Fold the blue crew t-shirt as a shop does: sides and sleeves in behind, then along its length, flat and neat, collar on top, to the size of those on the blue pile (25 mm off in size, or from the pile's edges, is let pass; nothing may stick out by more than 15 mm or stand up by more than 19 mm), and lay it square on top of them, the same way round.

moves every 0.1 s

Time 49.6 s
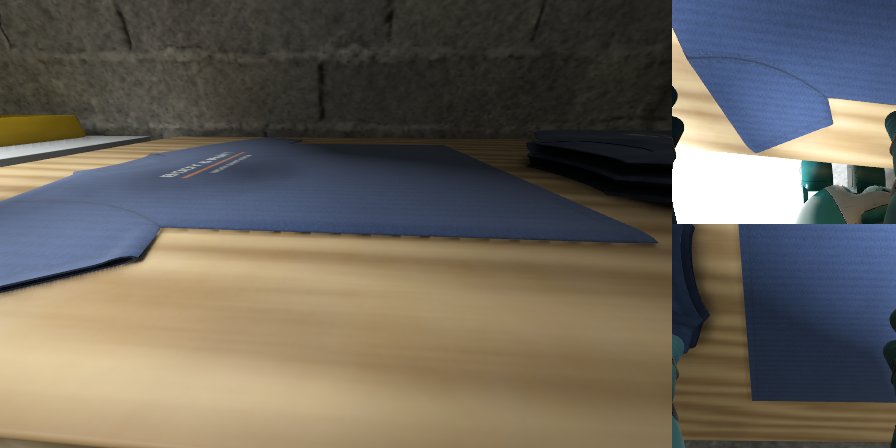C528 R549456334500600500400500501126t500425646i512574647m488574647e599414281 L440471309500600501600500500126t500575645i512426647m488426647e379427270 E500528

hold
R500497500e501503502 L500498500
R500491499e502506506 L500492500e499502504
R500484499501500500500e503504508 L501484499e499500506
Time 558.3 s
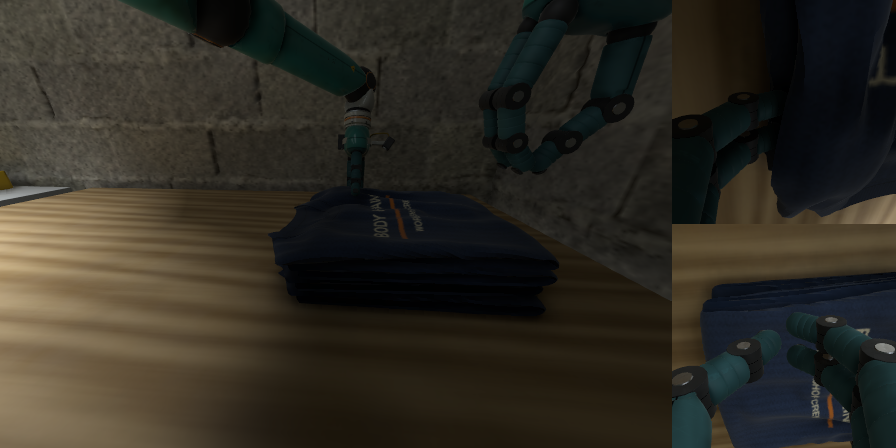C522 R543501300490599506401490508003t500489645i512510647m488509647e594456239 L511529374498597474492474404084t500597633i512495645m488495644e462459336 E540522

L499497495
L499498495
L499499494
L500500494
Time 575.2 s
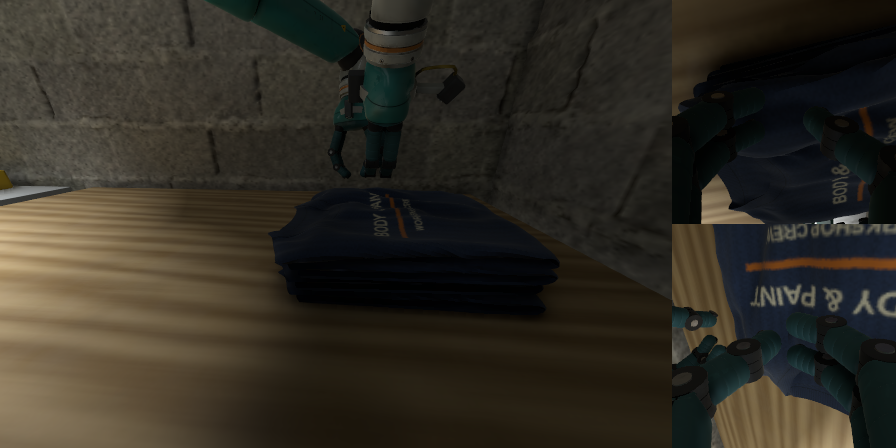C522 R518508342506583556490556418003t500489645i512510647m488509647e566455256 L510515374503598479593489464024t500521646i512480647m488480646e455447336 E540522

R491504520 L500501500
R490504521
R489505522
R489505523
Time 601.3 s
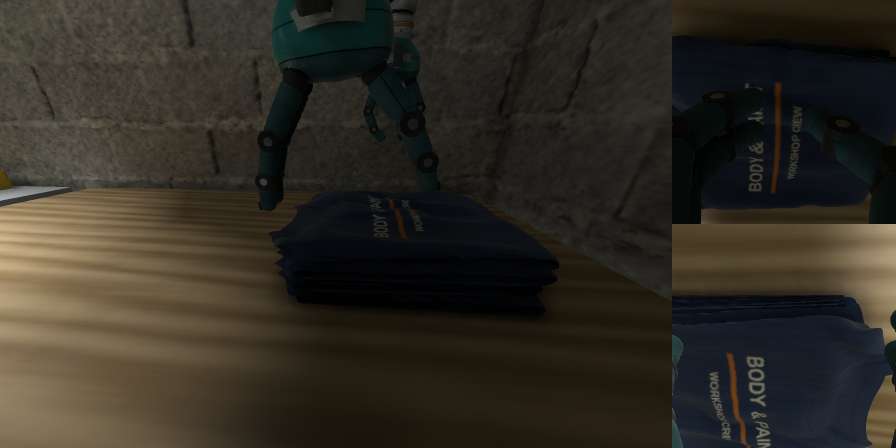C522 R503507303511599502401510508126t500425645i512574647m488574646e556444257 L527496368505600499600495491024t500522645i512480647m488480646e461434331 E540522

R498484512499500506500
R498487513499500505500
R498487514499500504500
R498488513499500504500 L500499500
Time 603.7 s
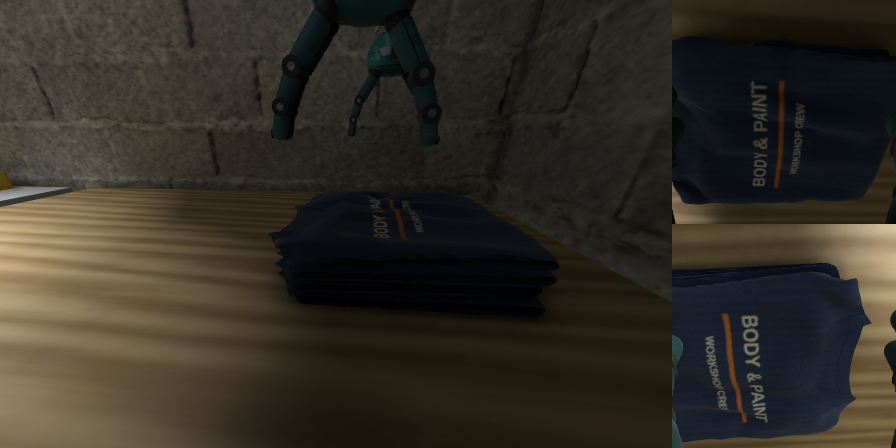C522 R506495311496600500400496508126t500425645i512574647m488574646e558443256 L526493369505600499600495491126t500576645i512426646m488426646e460433331 E540522

R507495499500500501500 L498495501
R507495499500500502500 L498495500500500499500
R507495499 L498495501
R507495499500500502500 L498496501
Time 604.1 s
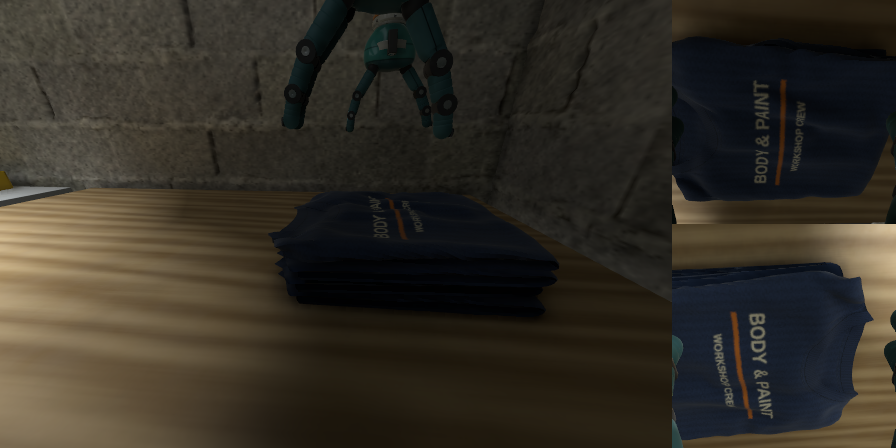C522 R509493311494600500401494508126t500425645i512574647m488574646e561442255 L525491369506600499599494492126t500576645i512426646m488426646e459432330 E540522

R507494499 L498495501
R507494499500500502500 L498495501
R507495500 L498495501
R507496500500500502500 L498495500
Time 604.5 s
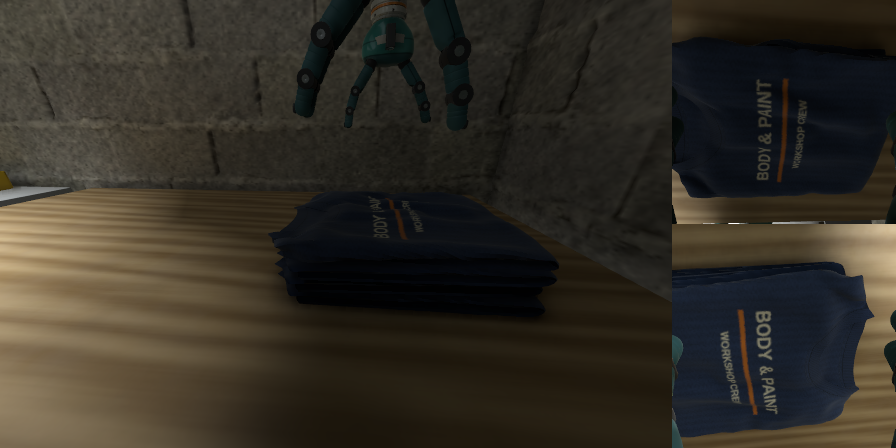C522 R512491310491600500401491508126t500425645i512574647m488574646e565442254 L524489369506600499599494491126t500576645i512426646m488426646e458431330 E540522

R507495499 L498495501
R507495499500500501500e507496496 L498496501
R506495499500500501500e506495496 L498496501
R505496499500500502500 L498496501
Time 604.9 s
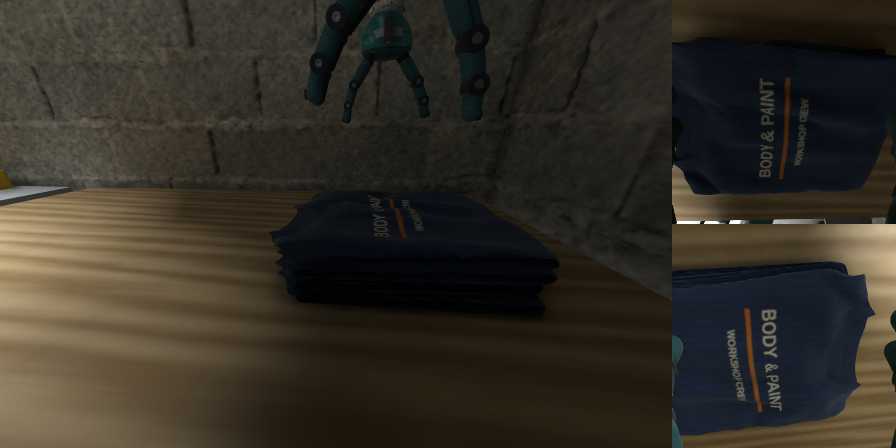C522 R514488310489599501401489508126t500425645i512574647m488574646e568440253 L523487370506600499599494491126t500576645i512426646m488426646e458430330 E540522

R505495500 L499495501
R505497500500500501500 L499497500
R505497500 L499497500
R504497499500500501500 L499498501
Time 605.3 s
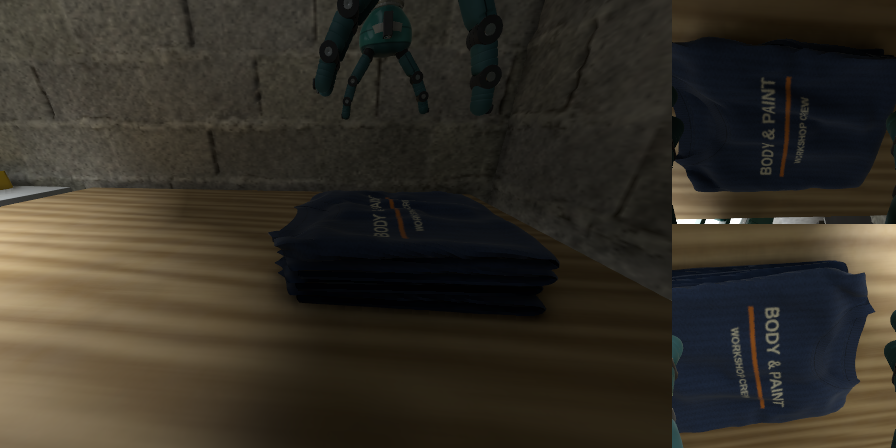C522 R516487310487599501401487508126t500425645i512574647m488574646e570440252 L523485370506600499599494491126t500576645i512426646m488426646e457430330 E540522

R503497499 L499498501500500499500
R503498500 L499498500
hold
R501499500500500501500
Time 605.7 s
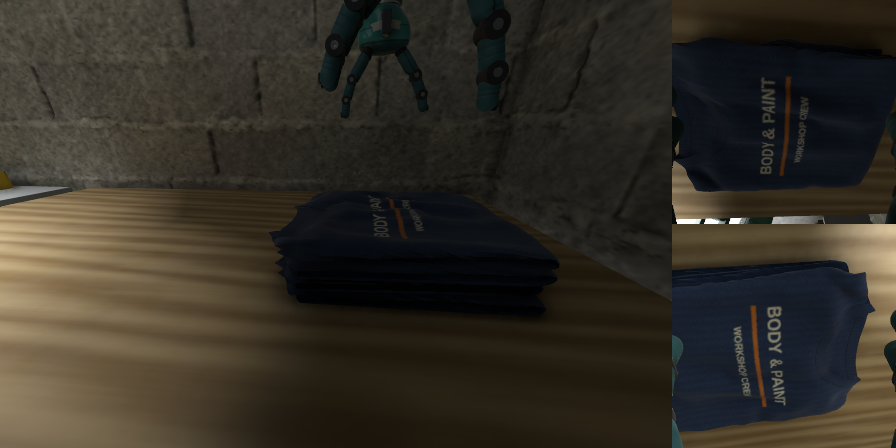C522 R517486310487599501401487508126t500425645i512574647m488574646e571440251 L522485370507600499599493491126t500576645i512426646m488426646e457430330 E540522

R500500500
hold
hold
hold
R503499500 L502499500
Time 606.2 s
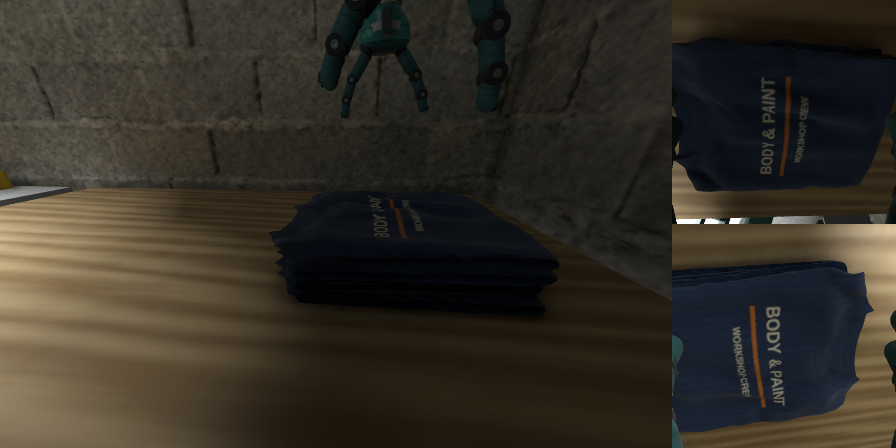C522 R517486310486599501401486508126t500425645i512574647m488574646e571440251 L522485370507600499599493491126t500576645i512426646m488426646e457430330 E540522

R506498499 L506498499
R510497498 L510497498
R513496498 L514496498
R517495498 L517495498
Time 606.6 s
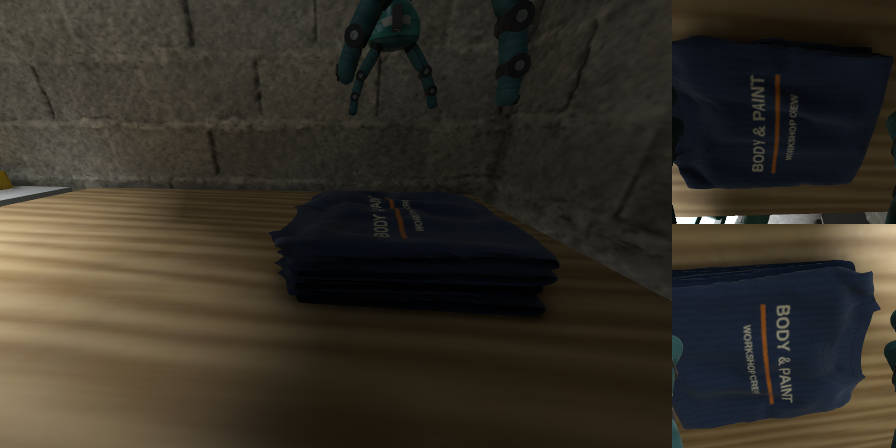C522 R522484309486599501401486508126t500425645i512574647m488574646e574440250 L527483369507600499599493491126t500576645i512426646m488426646e461430329 E540522

R519495497 L519495497
R519495497 L519495496
R518495497 L519495497
R517495498 L517495498
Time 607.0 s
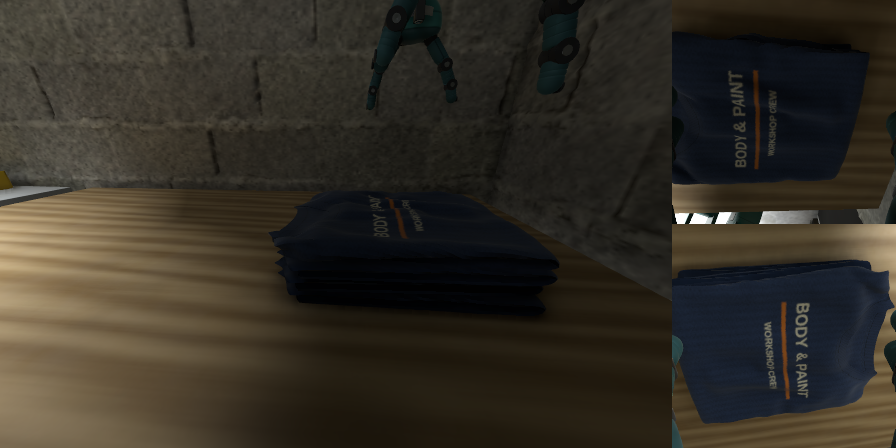C522 R530482308486599501401486508126t500425645i512574647m488574646e579440247 L536481368507600499599493491126t500576645i512426646m488426646e469430328 E540522

R515496498 L515496498
R511497499 L511497498
R507498499 L507498499
L503499499
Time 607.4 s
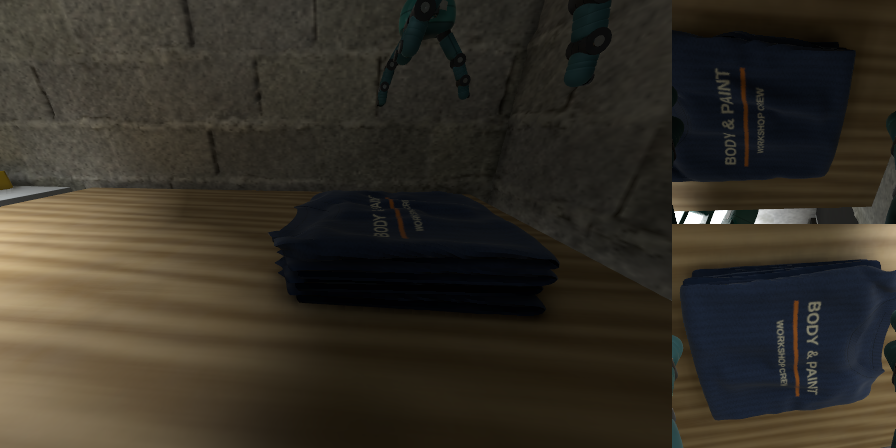C522 R535481307486599501401486508126t500425645i512574647m488574646e581440245 L540480367507600499599493491126t500576645i512426646m488426646e475431326 E540522

R501499500 L501500500
hold
hold
R500502500 L500502500
R500504501500500499500e500499499 L500504500
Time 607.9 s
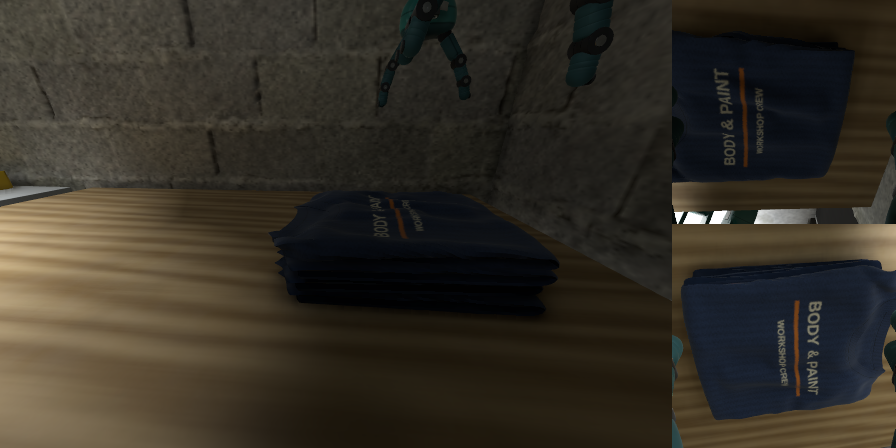C522 R535481307486599501401486508126t500425645i512574647m488574646e582440245 L540480367507600499599493491126t500576645i512426646m488426646e475431326 E540522

R500508501e500498499 L500508500501500501500
R500511502500500499500e500501500 L500512500
R501515502500500498500e500507502 L501515499500500501500
R501518503500500498500 L501518499
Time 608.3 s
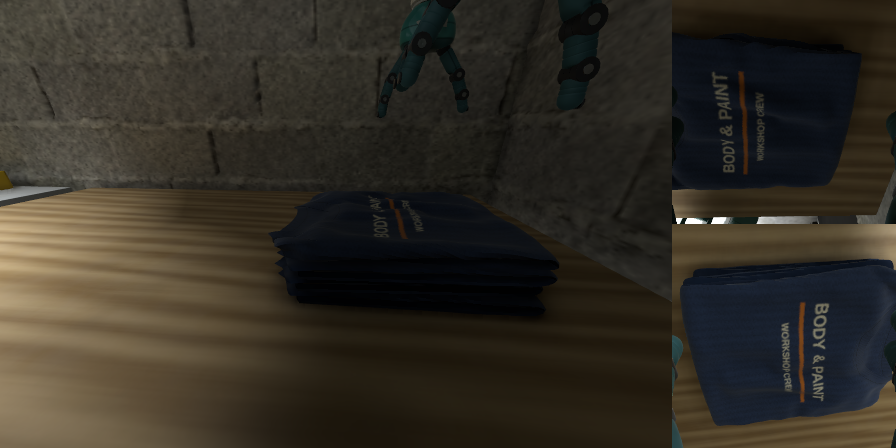C522 R535487308488599501401488508126t500425645i512574647m488574646e581441245 L540486367505600499599495491126t500576645i512426646m488426646e475433327 E540522

R501520503500500498500 L501521500500500501500
R501522503500500497500 L500524500
R501524503500500497500 L501525499500500501500
R501526503500500497500 L501526500500500502500
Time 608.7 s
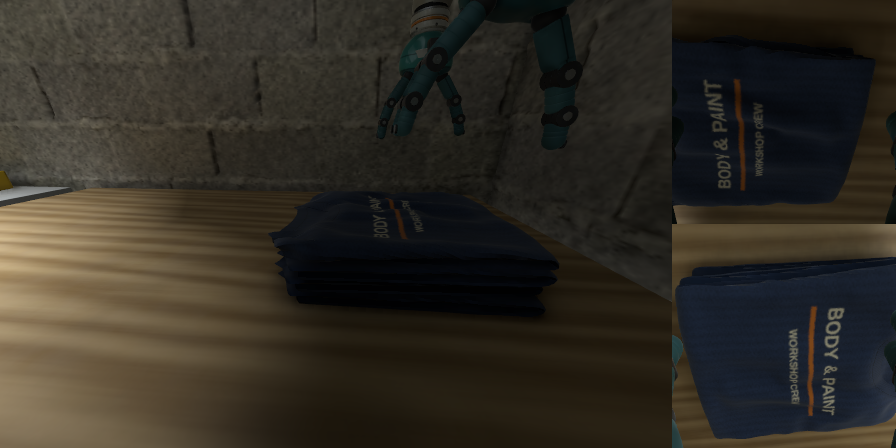C522 R536497309492600500401492508126t500425645i512574647m488574646e581445247 L540496367504600499600496492126t500576645i512426646m488426646e475436328 E540522

R501528503500500497500 L501528499500500502500e506507501
R501528502500500497500 L501528499e504507502
R500528501500500497500 L501527499501500501500e503510503
R500528501500500497500e497509504 L500527500500500502500
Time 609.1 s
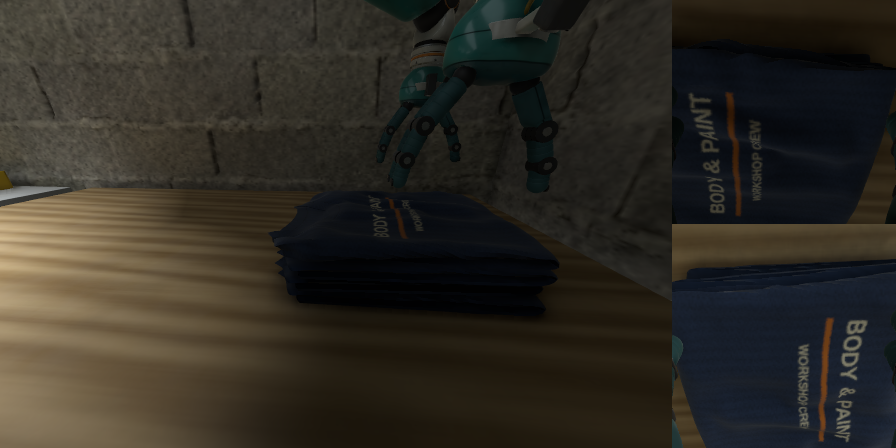C522 R536509310497600500400497508126t500425645i512574647m488574646e580451248 L541508366501600500600499492126t500576645i512426646m488426646e477440329 E540522

R500528501500500497500 L500527500
R500525501500500498500 L500525500500500501500
R499524500500500499500 L500523500
R500522500 L500521500
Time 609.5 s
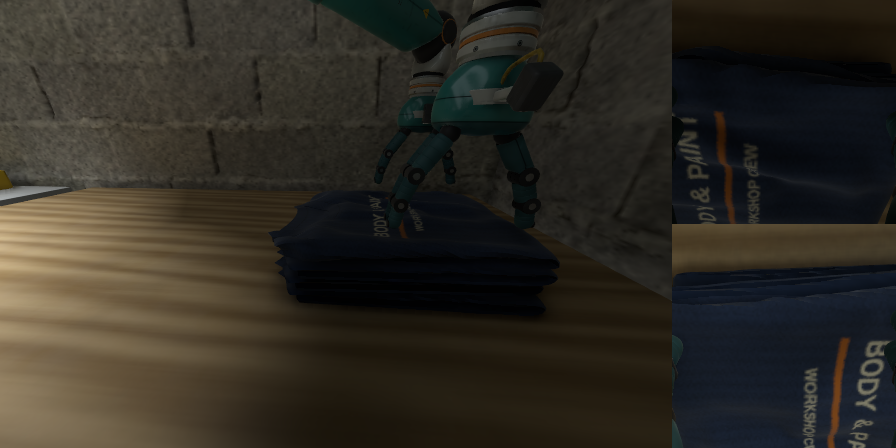C522 R536520310500600500400500508126t500425645i512574647m488574646e579456250 L541519367499600499600500492126t500576645i512426646m488426646e478446330 E540522

R500520500 L500518500
R500516500 L500515499
R500511500 L500510500
R500507500 L500506500
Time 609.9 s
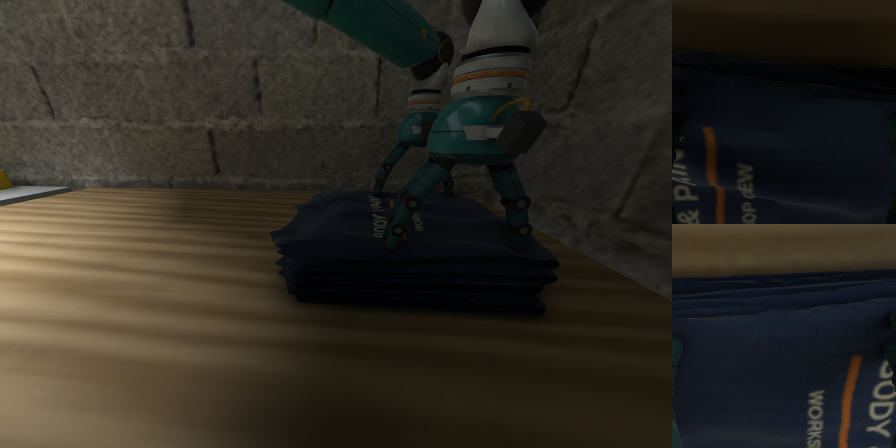C522 R536526310500600500400500508126t500425645i512574647m488574646e579460250 L541524367500600499600500492126t500576645i512426646m488426646e479449330 E540522

L501503500
R501501500
R502500500 L502500500
R503500499 L503500500
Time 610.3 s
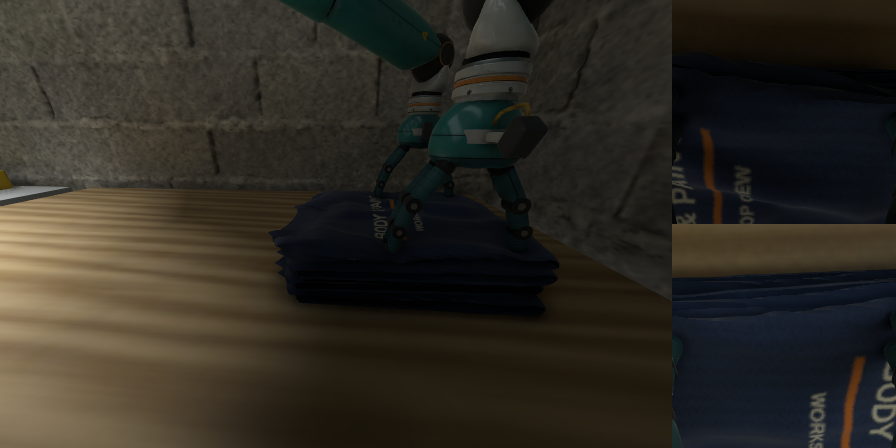C522 R537527310500600500400500508126t500425645i512574647m488574646e580460250 L542525367500600500600500492126t500576645i512426646m488426646e479450330 E540522

R504500499 L504500500
R504500500 L504500500
R504500500 L504500500
R504500500 L503500499
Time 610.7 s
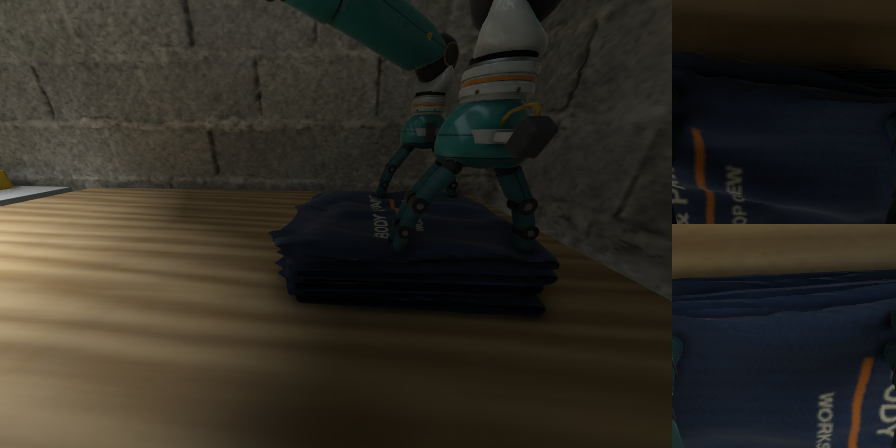C522 R538527310500600500400500508126t500425645i512574647m488574646e581460249 L543525366500600499600500492126t500576645i512426646m488426646e481450329 E540522

R504500500 L503500500
R503500500 L504499500
R502500500
hold
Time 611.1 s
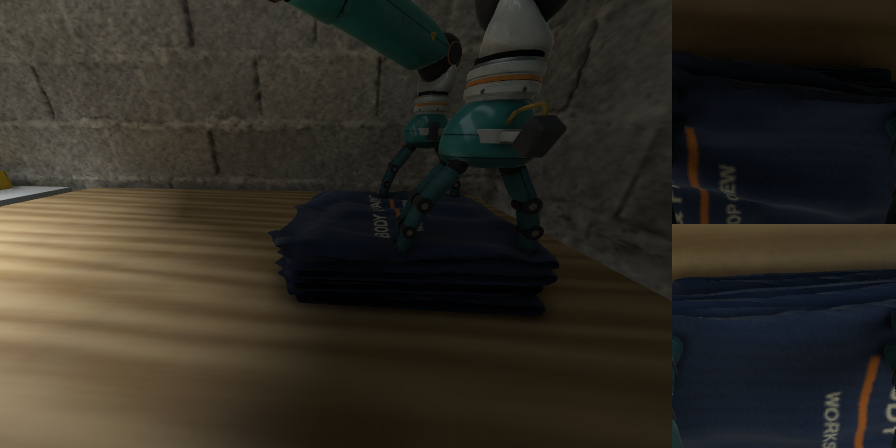C522 R539527310500600500400500508126t500425645i512574647m488574646e581460249 L544525366500600499600500492126t500576645i512426646m488426646e482451329 E540522

R501500500 L501500500
hold
hold
hold
R500501500 L499501500
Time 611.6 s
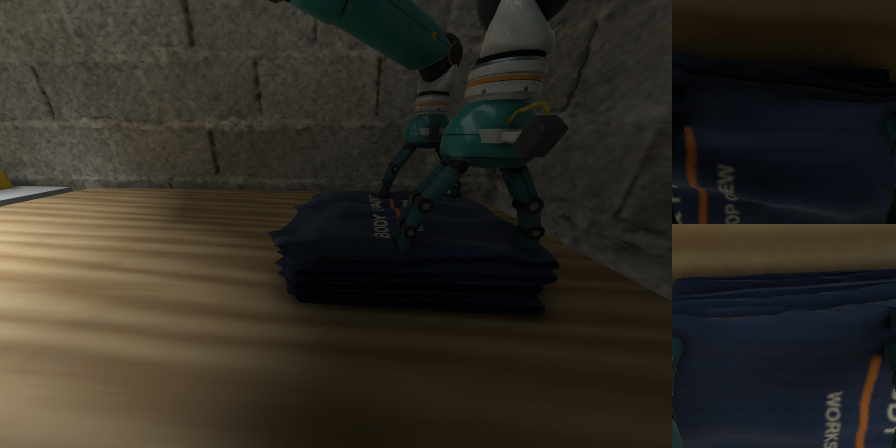C522 R540527310500600500400500508126t500425645i512574647m488574646e582460249 L545525366500600499600500492126t500576645i512426646m488426646e483451329 E540522

R500502500
R500502500 L500502500
R500502500 L501502500
R501502500 L501502500
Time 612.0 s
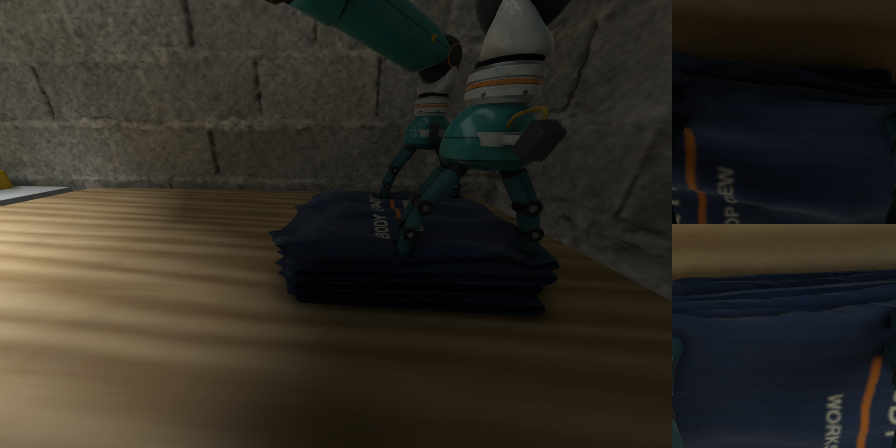C522 R540527310500600500400500508126t500425645i512574647m488574646e582461249 L545526366500600499600500492126t500576645i512426646m488426646e483451329 E540522

R502502500 L502501500
R503501500 L503501500
R504501499 L504501500
R504501499 L504501500
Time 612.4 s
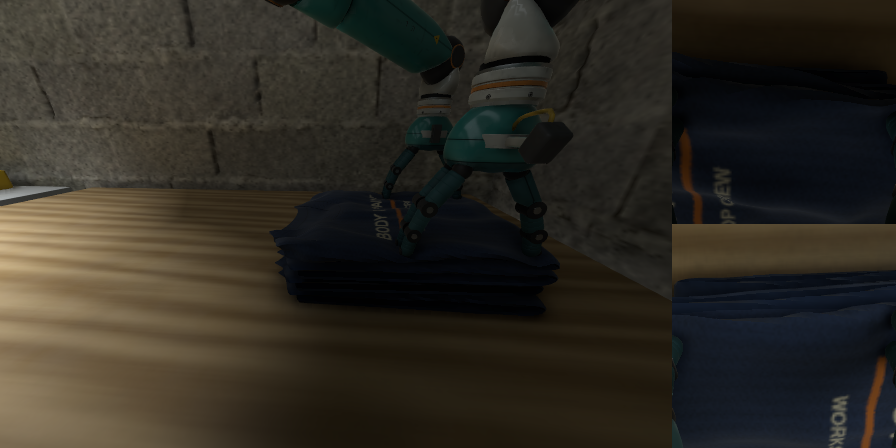C522 R541528310500600500400500508126t500425645i512574647m488575646e582461248 L546526366500600499600500492126t500576645i512426646m488426646e484452328 E540522

R504500500 L503500499
R503500500m500499501 L503500500t500499500
R502500500 L503500500
R502501500t500500501m500498501
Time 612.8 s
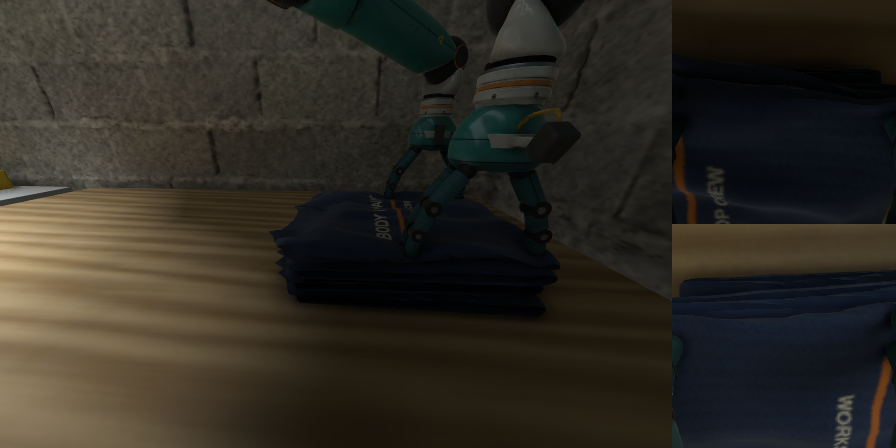C522 R542528310500600500400500508126t500425645i512574647m488575647e583461248 L547526366500600499600500492126t500574645i512426646m488426646e486453328 E540522

hold
hold
Rm500498500 Lt500501500
Rt500500499
hold
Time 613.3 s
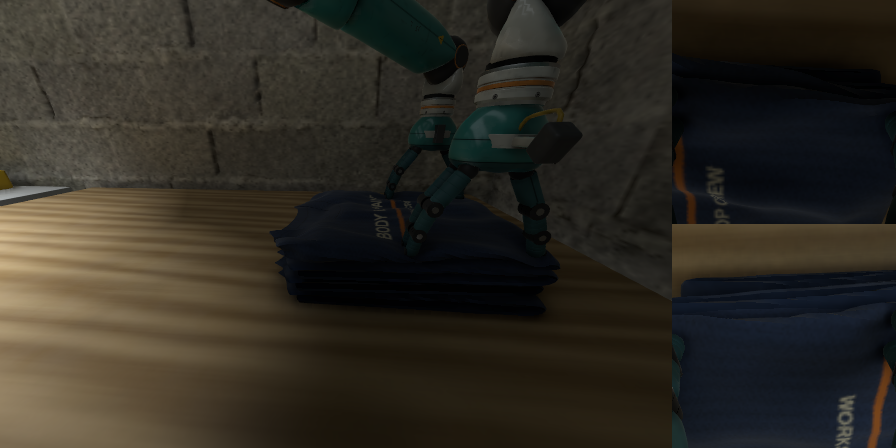C522 R542528310500600500400500508126t500426646i512574647m488574646e583461248 L547526366500600499600500492126t500575645i512426646m488426646e486453328 E540522

R501500500t500499499 L501500500
R500497500 L501497500
R500494500e499493500 L500494500
R500489500 L500489500
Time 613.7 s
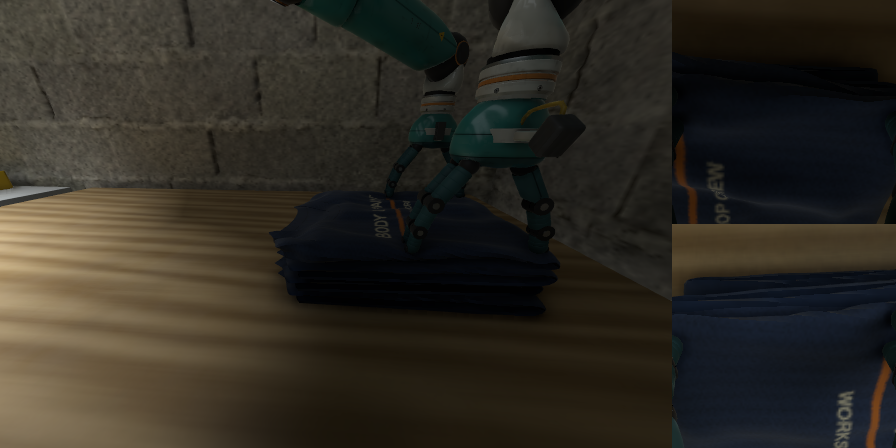C522 R542526310500600500400500508126t500425645i512574647m488573647e583460248 L547524366500600499600500492126t500575645i512426646m488426646e486452328 E540522

R500483500m500501500 L500484500
R499478500m500501500 L500480500
R499473500 L499475500
R498470501 L498472500
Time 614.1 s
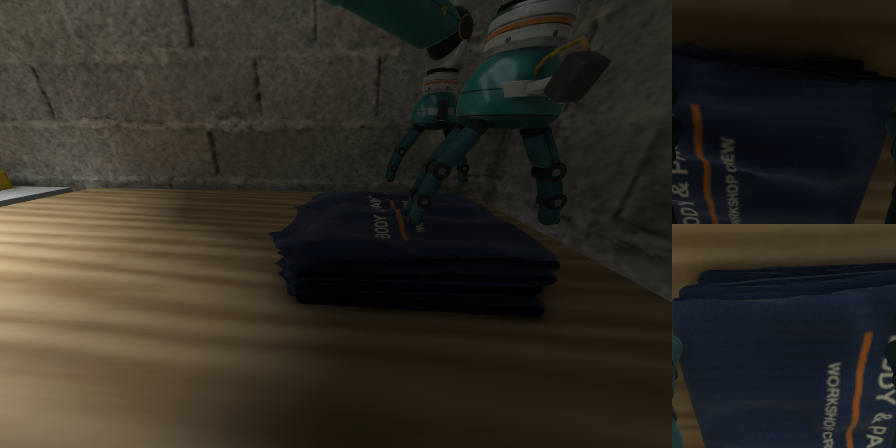C522 R542516310500600500400500508126t500424645i512574647m488574646e583455247 L547515366500600500600500492126t500575645i512426646m488426646e485448327 E540522

R497469500 L497470500
R496468500500500501500 L496469501500500499500
R496468500500500503500e499482497 L496468501
R495468499500500504500 L495469501500500499500
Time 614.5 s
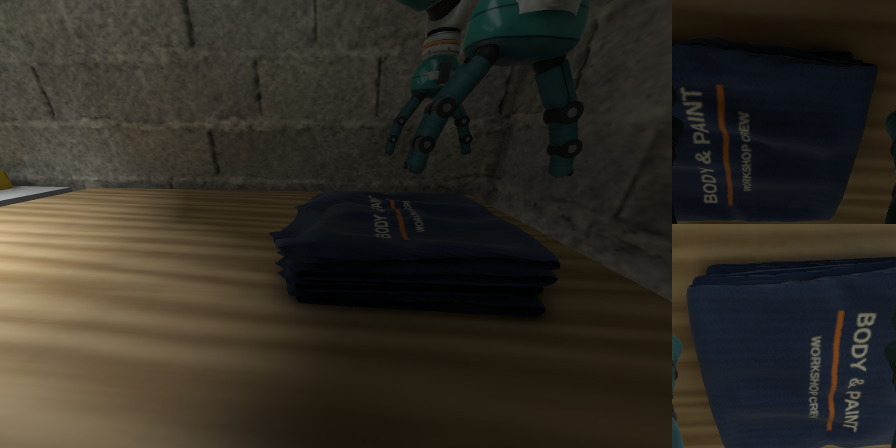C522 R540502310497600501400497508126t500424645i512574647m488574646e582448247 L545501366501600500600499492126t500575645i512426646m488426646e482441327 E540522

R495469498500500504500 L495469501500500498500
R494471497500500504500 L494470501500500498500
R494473497500500504500 L493473501500500498500
R494476497500500504500 L493475501500500498500
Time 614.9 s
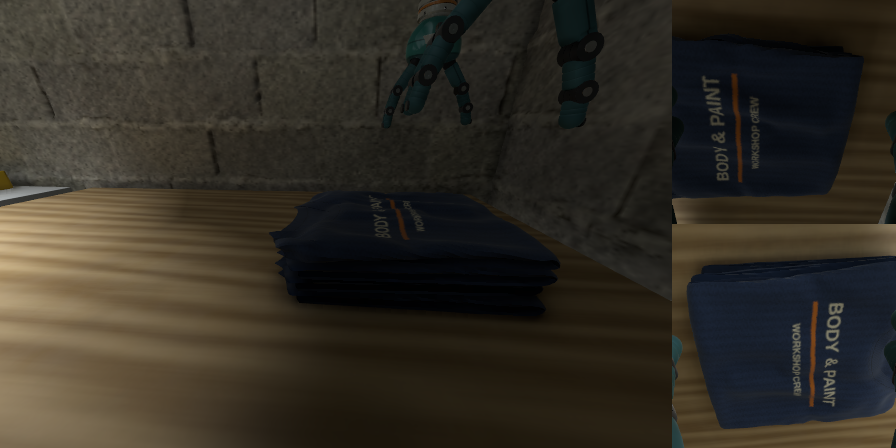C522 R537489308491600501401491508126t500424645i512574647m488574646e582443246 L542489367504600500600496492126t500575645i512426646m488426646e478435326 E540522

R495479496500500503500 L494477501500500498500
R495483497500500503500 L495481501
R495486497500500503500 L495485501499500499500
R497490498 L497490501
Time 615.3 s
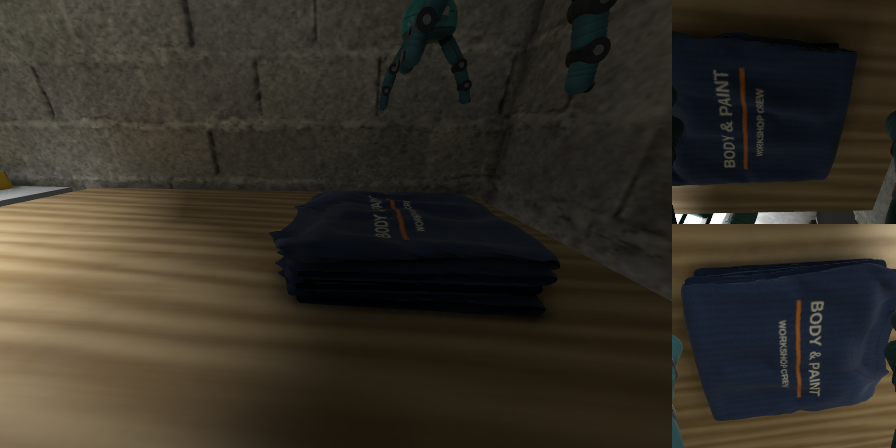C522 R535482307486599501401486508126t500424645i512574647m488574646e582440245 L540481367506600499599494492126t500575645i512426646m488426646e476432326 E540522

R498494499 L498494501
L499497500
hold
R500500500
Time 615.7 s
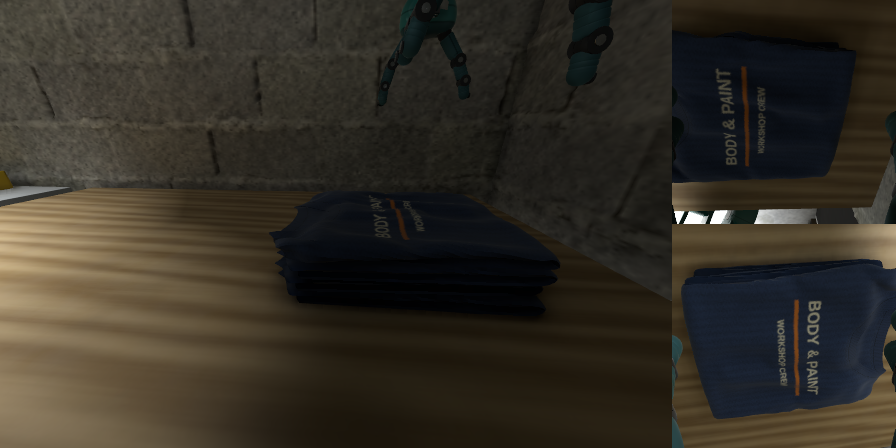C522 R535481307486599501401486508126t500424645i512574647m488574646e581439245 L540479367506600499599494491126t500575645i512426646m488426646e475431326 E540522

hold
hold
hold
hold
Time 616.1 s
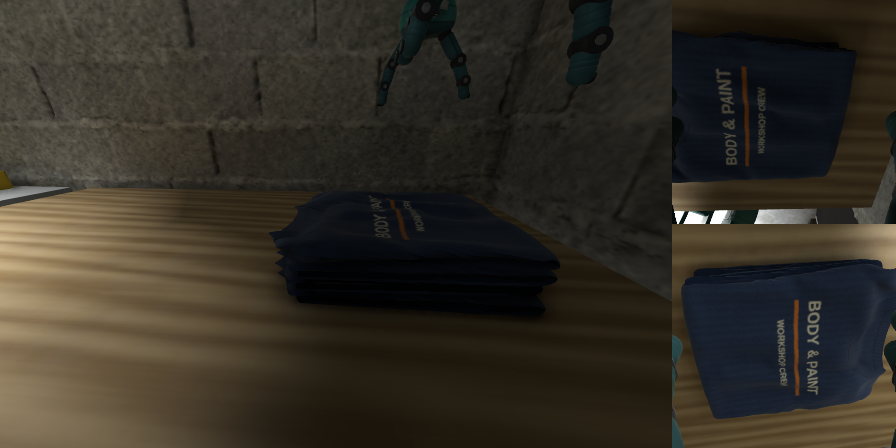C522 R535481307486599501401486508126t500424645i512574647m488574646e581439245 L540479367506600499599494491126t500575645i512426646m488426646e475431326 E540522

hold
hold
hold
hold
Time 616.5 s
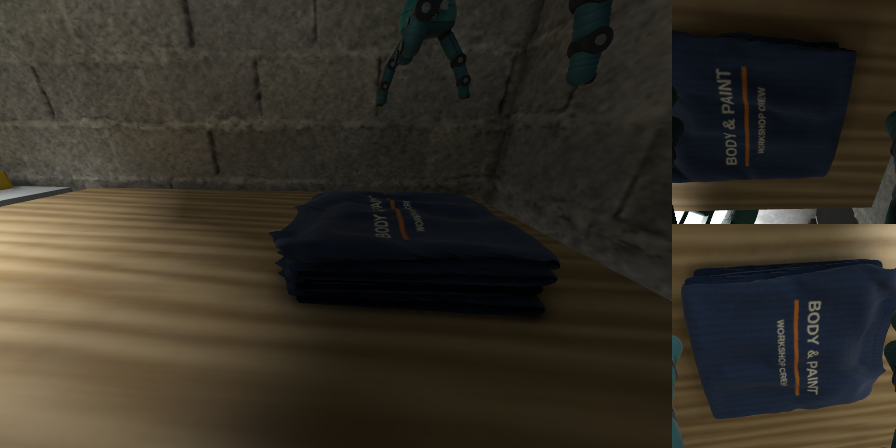C522 R535481307486599501401486508126t500424645i512574647m488574646e581439245 L540479367506600499599494491126t500575645i512426646m488426646e475431326 E540522

done
